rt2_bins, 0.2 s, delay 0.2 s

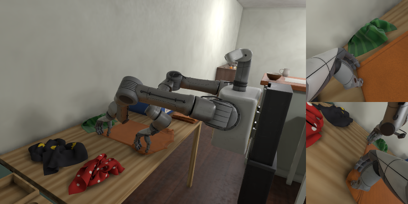R 481 184 804, -1 0 -100, 100 1 -1, 37, tips 14 24 134, 24 78 136, 6 77 136, -12 78 132. L 791 162 800, 0 0 -100, -100 -1 0, 38, tips 14 -24 134, 25 -78 136, 7 -78 135, -11 -79 132. Base. Camera -65 1065 1426, 47 -83 -31, -86 -51 7

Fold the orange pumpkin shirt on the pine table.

0 128 128 126 128 128 128 163 128 128 128 128 128 128 128 128 128 128 128 128 128 128 127 128 128 128 163 128 128 128 128 128 128 128 128 128 128 128 128 128 128 128
